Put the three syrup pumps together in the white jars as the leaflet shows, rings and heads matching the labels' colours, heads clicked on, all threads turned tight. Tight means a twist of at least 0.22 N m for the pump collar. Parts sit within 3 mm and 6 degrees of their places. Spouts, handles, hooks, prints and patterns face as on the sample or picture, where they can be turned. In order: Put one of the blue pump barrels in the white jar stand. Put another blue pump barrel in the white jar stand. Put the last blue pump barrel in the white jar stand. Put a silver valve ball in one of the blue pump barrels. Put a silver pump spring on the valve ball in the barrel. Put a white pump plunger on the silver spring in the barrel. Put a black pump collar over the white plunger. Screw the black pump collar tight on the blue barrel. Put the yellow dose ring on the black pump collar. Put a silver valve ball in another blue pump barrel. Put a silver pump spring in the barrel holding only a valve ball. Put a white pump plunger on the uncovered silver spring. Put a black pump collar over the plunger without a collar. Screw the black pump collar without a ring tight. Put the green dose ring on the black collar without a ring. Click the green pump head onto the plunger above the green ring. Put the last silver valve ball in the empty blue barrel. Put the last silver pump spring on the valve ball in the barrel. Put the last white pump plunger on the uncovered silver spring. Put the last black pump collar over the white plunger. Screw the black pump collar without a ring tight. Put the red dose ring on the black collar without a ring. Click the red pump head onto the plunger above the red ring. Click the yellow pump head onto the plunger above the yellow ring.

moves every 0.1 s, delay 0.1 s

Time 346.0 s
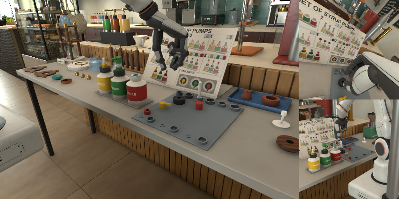C524 R516548433498600500595502530019t521546677i534587678m509587678r486557594l469556584e414433365

R547512495
R544515496500500498500l501499500
R535516497
R523514497
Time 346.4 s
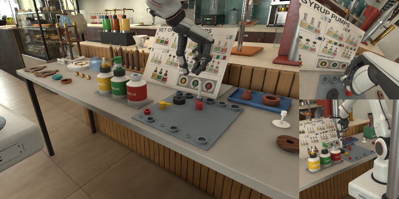C524 R535553432498600500595502530019t521546677i534587678m509587678r486557594l469556584e429441371

R511510498
R503504499
hold
hold
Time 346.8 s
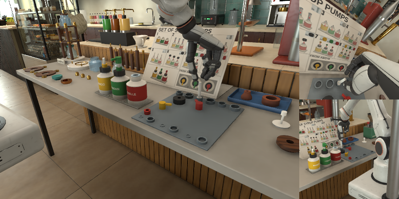C524 R544559432499600500595501530019t521546677i534587678m509587678r486557594l470555584e434446372

hold
hold
hold
R498499500
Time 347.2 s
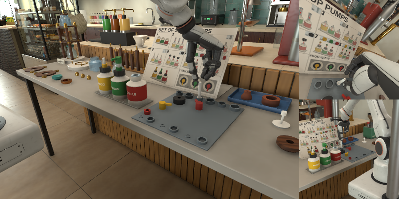C524 R544559432500600500595500530019t521546677i534587678m509587678r486557594l470555584e434445372

hold
hold
hold
R499506500
R500513500
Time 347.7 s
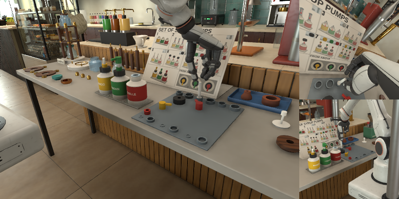C524 R543559432500600500595500530019t521546677i534587678m509587678r486557594l470555584e434445372

R499519500
R499520499
R499519499
R500514499
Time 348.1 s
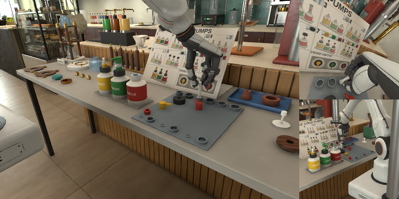C524 R543567432499600500595501530019t521546677i534587678m509587678r486557594l470555584e437448374

R499507500
hold
hold
Rt500503500i500498500m500497500
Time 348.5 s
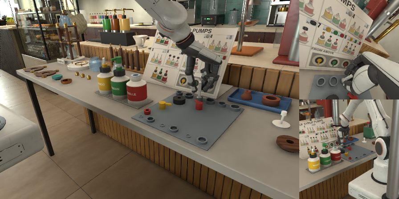C524 R543571432499600500595501530019t521546677i534587678m509587678r486557594l470555584e438449375

Rt500505500i500495500m500495500
Rm500495500
Rt500504500i500495500m500495500
Rt500504500i500495500m500495500
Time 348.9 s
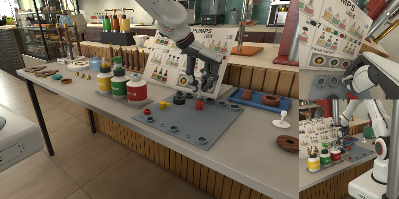C524 R543571432500600500595500530011t521550677i534582678m509583678r486557594l470555584e438449375

Rt500504500i500495500m500495500
Rt500504500i500495500m500495500
Rt500501500i500499500m500499500
Rt500505498i499499499m499498498r500500499l500501499
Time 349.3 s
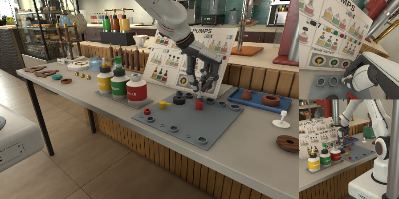C524 R543571432500600500595500530003t521553677i534577678m509578679r486557594l470555584e438449375

Rt501508497i499498499m499497498r500500496l501500496
R500498499l501501496
R500492499t500504499r500500496l501501496
R499485499r500500496l501501496
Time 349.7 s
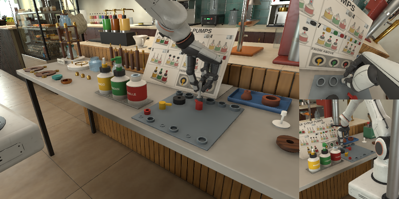C524 R543571432500600500595500530001t522555676i534577678m509578678r486557591l470556582e438449375

R496478500r500500496l500501497
R492474500500501500500r500501496l500501497
R481469501500502500500
R469468502500504501500
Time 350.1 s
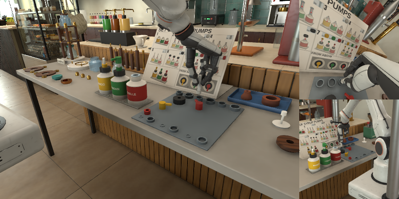C524 R542562432500600500596500530001t522555676i534576678m509578678r486557586l470557577e434446373

R461470503500506500500r499502498
R456473503499507500500t499505498l500501499
R454478504499508501500t499506498m500496498r499502498l500501498
R453480504500509502500i499497499r500501497l500501498
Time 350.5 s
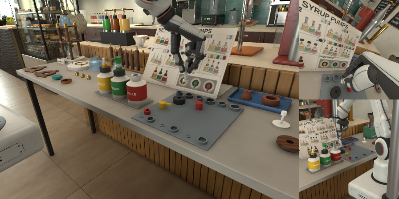C524 R529551432501600501597499523001t522555676i534576678m509578678r486559584l470558576e420436368

R452483503499509502500r500501497
R451484503499509501500r500501498l500500499
R451486504499508501500t500506498l500500499
R449488504499507502500
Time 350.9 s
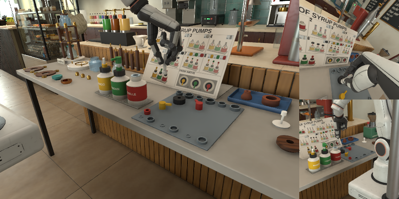C524 R509542433501600501600499510000t521555676i534576678m509578678r486560581l469559573e405430363

R451493503499505502500
R456498503500503502500
R469503502500502502500
R481507501
